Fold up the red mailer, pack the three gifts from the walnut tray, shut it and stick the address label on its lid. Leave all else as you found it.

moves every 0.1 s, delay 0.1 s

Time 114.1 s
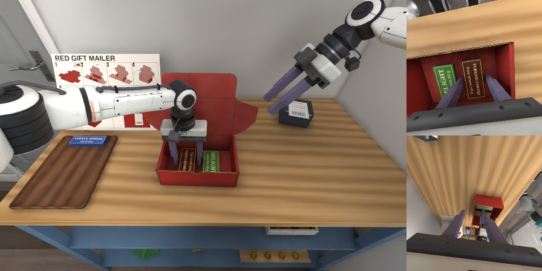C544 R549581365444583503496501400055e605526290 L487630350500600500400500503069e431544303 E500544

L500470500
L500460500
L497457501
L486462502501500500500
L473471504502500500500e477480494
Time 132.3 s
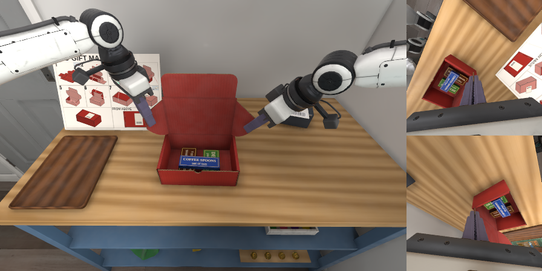C544 R535596356466585541424501435002e610511281 L461592358512598513428499570002e403533294 E500544

R488501492500525500500e482492510 L509500492500475500500
R488502494501525500500e485504514 L510501493501475499500
R487502494502526500500e483514519 L512502493503473499500
R486503494503529501500e476515523 L513502492504471498500
R486505493506529502500 L513504491507471497500
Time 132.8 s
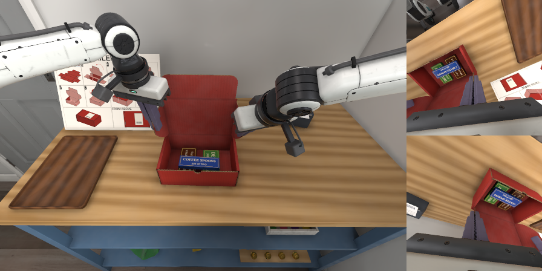C544 R528596351490582556402501480002e600507286 L467593354504598521403499526002e404531294 E500544

R486508493510527502500 L512507490511473496500
R492514491518518501500 L507513489519482496500
R498519489525507499500 L501518487526493498500
R500521489528501498500e472546521 L498521486528499499500
R500520491526500498500e478563518 L498520488526500499500
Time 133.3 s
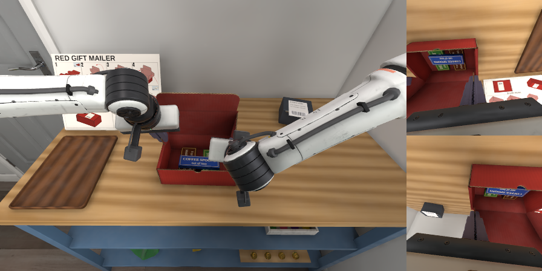C544 R524602347507557582401496511002e580516299 L471599348499583555400503495002e400533292 E500544

R501512494516500499500e489546509 L500513492516500499500
R501504498 L501504497505500499500
hold
hold
L501500500500500500540
